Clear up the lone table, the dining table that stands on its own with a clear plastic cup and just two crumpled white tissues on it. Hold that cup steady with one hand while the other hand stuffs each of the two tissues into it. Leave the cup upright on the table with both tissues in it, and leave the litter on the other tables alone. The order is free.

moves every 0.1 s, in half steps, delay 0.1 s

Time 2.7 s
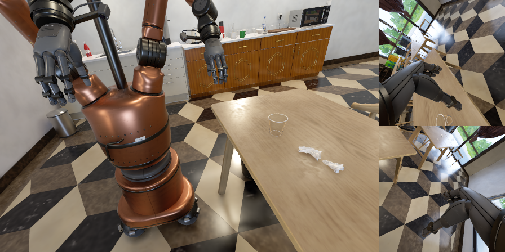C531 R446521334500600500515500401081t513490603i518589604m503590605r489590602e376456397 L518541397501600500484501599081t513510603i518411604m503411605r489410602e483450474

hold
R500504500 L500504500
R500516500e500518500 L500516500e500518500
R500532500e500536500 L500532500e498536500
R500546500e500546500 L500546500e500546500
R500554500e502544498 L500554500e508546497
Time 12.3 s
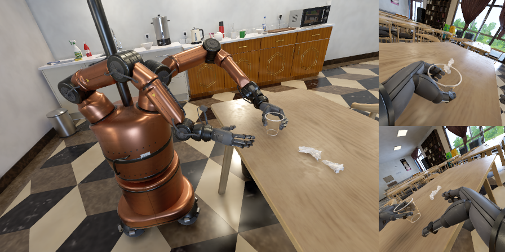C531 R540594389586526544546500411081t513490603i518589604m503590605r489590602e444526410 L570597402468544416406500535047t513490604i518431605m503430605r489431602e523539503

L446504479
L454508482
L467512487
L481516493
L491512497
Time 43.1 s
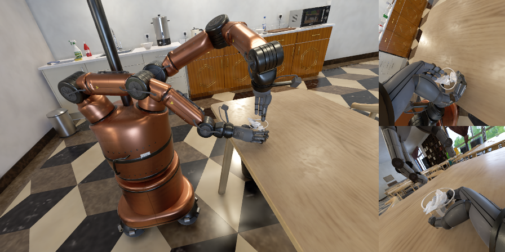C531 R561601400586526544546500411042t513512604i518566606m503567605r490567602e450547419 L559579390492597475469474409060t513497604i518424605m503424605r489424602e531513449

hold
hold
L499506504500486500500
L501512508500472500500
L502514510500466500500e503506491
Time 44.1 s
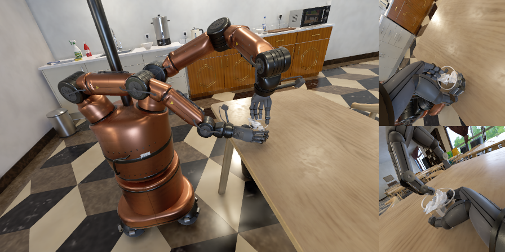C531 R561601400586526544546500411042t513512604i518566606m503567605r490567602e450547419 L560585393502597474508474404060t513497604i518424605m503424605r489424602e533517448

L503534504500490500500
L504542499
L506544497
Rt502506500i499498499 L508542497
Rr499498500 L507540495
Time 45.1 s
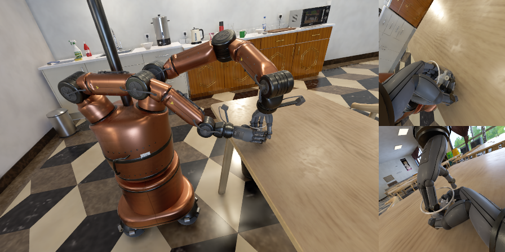C531 R561602400586526544546500411043t512510604i517566605m503566605r489568602e451547419 L562597392503597475512475404060t513497604i518424605m503425606r490425602e536526445

L498452498e490466504
L497434496m500499499
L496420499r500498500
Rt500506500i500498500 L494414503r500499500
Rt499505500 L487418508r501500500
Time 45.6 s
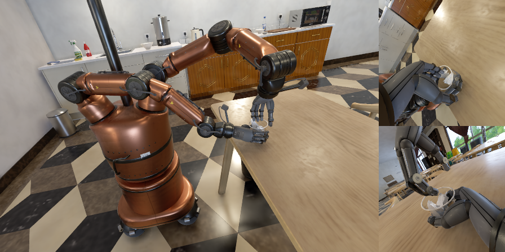C531 R561601400586526544546500411042t515512604i517566605m503567605r489568602e450547419 L561581392503597475512474404060t513497604i518425605m503424605r489423602e532516447

L480430512r500501500
L478442514
L480454514
L487474508m500501500
hold
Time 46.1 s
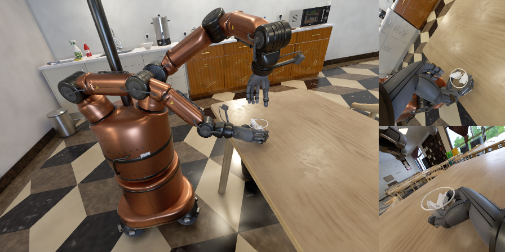C531 R561601400586526544546500411042t514512604i517566605m503567605r489568602e450547419 L556567395503597474512474404060t513497604i518425605m503424605r489424602e528507451

Rt498505500 L500498500
hold
hold
hold
L505526505508488501500e506512487
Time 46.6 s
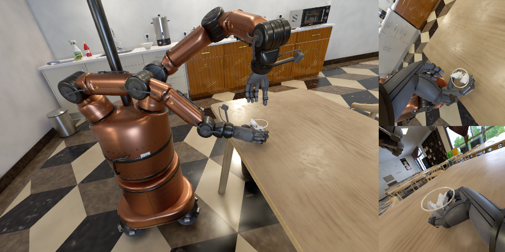C531 R561601400586526544546500411042t513512605i517566605m503567605r489568602e450547419 L556566395503597474512474404060t513497604i518425605m503425605r489424602e528507451

L508552513515478503500e514530475
L510564512519474505500
L510564510519476503500
L507556505513484502500
L506548499506492501500
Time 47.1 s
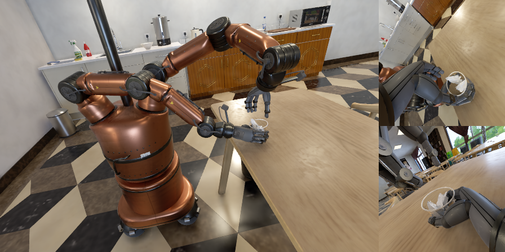C531 R561601400586526544546500411042t513512605i517566605m503567605r489568602e450547419 L559583398503599490532489406060t513497604i518425605m503425605r489424602e533517444

L505538495
L507530493
L508526490
L508526490
L509528492
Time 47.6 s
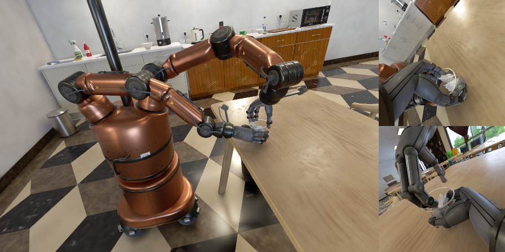C531 R561601400586526544546500411042t512512605i517566605m503567605r489569602e450547419 L561591396503599490532490406060t513497604i517425605m503425605r489423602e535524441

L507528493
L507534493r501500501
L505530495m500498500
Rt503507499i501499500 L503530495
L503526495m500498501
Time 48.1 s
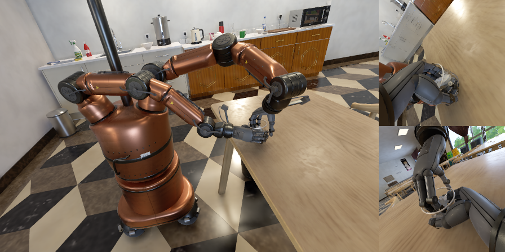C531 R561601400586526544546500411043t511511604i517566605m503567605r489569602e450547419 L563599394503600491532490406059t513497604i517425605m503425605r490425602e535530438

L502518498r499498500
L500506500r499498500
L502488500e498488498
L504472497r499497500e495480497
Rt502506500 L503450495
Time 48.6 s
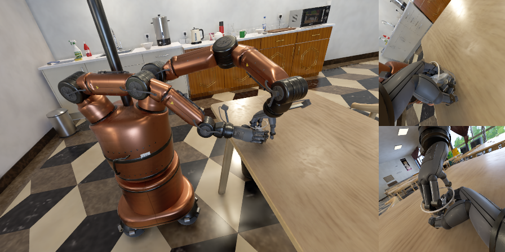C531 R561601400586526544546500411042t513512604i518566605m503567605r489568602e450547419 L563596393503600491532490406060t513497604i517425605m503424606r489423603e535529437

Ri500498500 L503432495r500499500
L502418498m500500499r500501500
Rt500505500 L496414501
L489416506
L484426511e484450513
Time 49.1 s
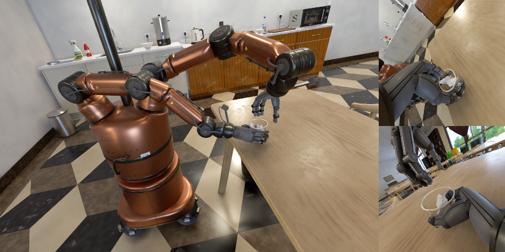C531 R561601399586526544546500411042t514512604i518566605m503567605r489568602e450547419 L563577393503599490532489406060t513497604i517425605m503424605r489423602e532519438

L482438513
L482450511
L489472506
Rt498505500
hold
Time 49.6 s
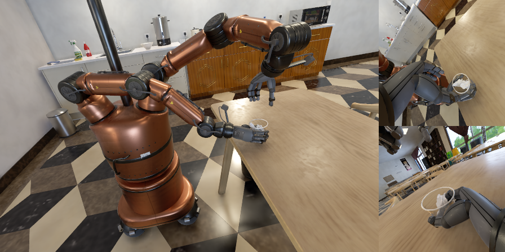C531 R561601400586526544546500411042t513512604i518566606m503567605r489568602e450547419 L559567395503599490532489406060t513497604i517425605m503424605r489423602e530512440

L500500500
Rt500504500
R498498498t500501500i500499500m500499500r500499500
R496500499t501499500i500501500m500501500r500501500
R496500499t500497500i500504500m500504500r500504500
Rt500495500i500506500m500506500r500506500
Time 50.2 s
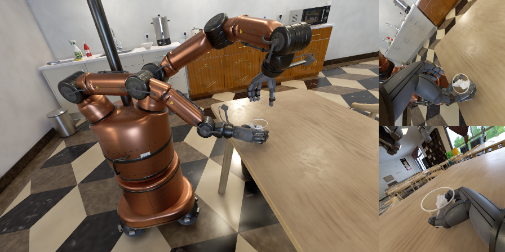C531 R560601399586526544546500411044t513511605i518567606m503567605r489569602e450546419 L560567395503599490532489406060t513497604i517425605m503424605r489423602e530512440

Rt500483499i500518499m500516500r500516500
Rt500480498i500520498m500520500r500518500
R498498498i500515499
R496498499t500492499i500507499r500507499
R493498497
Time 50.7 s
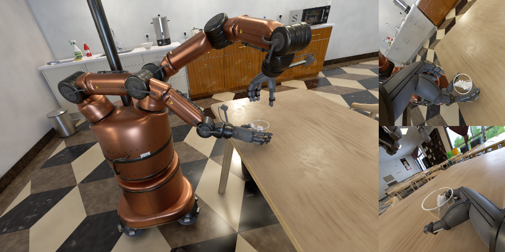C531 R560601399586526544546500411081t513490603i518589604m503589605r489589602e450546418 L560567395503599490532489406060t513497604i517425605m503424605r489423602e530512440

R491498495
R482498491
R473498486
R458496481
R447490475
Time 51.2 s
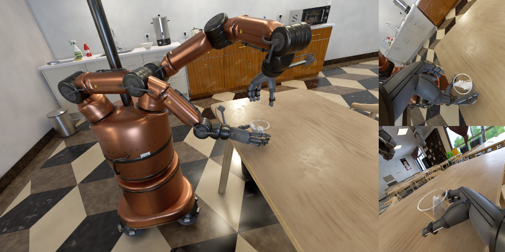C531 R554601396586526544545500411081t513490603i518589604m503590605r489590602e449540416 L560567395503599490532489406060t513497604i517425605m503424605r489423602e530512440

R438482470
R438474468e480442477
R445466473e481444483
R454464480e479448485
R465466484e481458487
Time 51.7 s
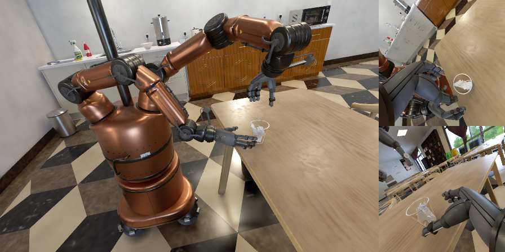C531 R539594388586526544545500411081t513490603i518589604m503590605r489590602e444525410 L560567395503599490532489406060t513497604i517425605m503424605r489423602e530512440

R473472486e484466491
R484482493
hold
hold
hold
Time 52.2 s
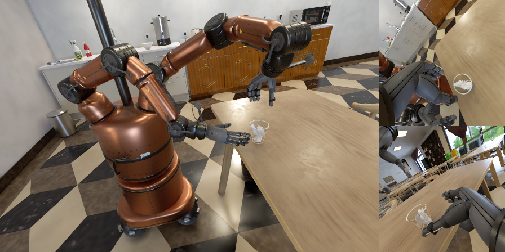C531 R535590386586526544545500411081t513490603i518589604m503590605r489590602e442520408 L560567395503599490532489406060t513497604i517425605m503424605r489423602e530512440

R500500500
hold
hold
hold
hold
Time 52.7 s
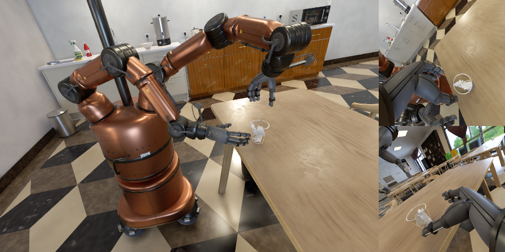C531 R535590386586526544545500411081t513490603i518589604m503590605r489590602e442521408 L560567395503599490532489406060t513497604i517425605m503424605r489423602e530512440

hold
hold
hold
hold
hold
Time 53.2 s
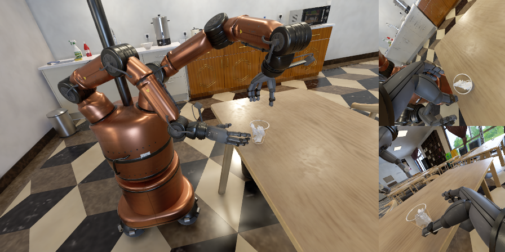C531 R535590386586526544545500411081t513490603i518589604m503590605r489590602e442521408 L560567395503599490532489406060t513497604i517425605m503424605r489423602e530512440

done
